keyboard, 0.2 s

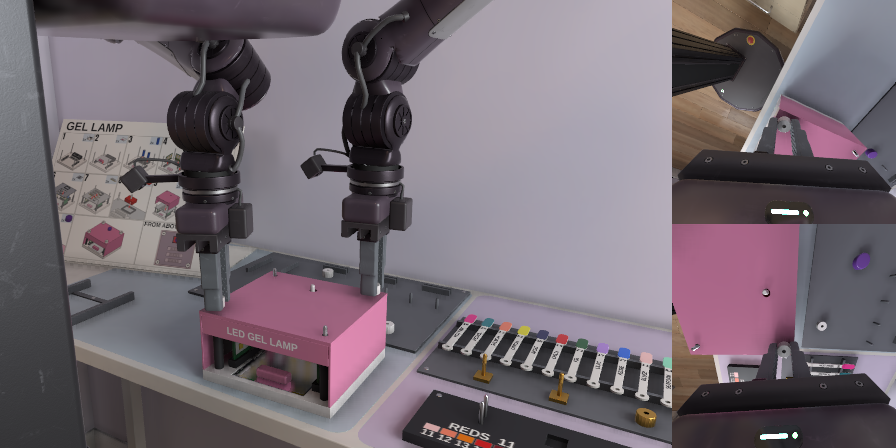R 49 269 694, 0 100 0, 37 0 93, 18. L -141 270 646, 2 100 -1, 11 1 99, 19. Base. Camera 375, 0 27 96, 100 -1 0

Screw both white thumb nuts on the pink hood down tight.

R> e25 x18 L> a1 s1 e25 x19
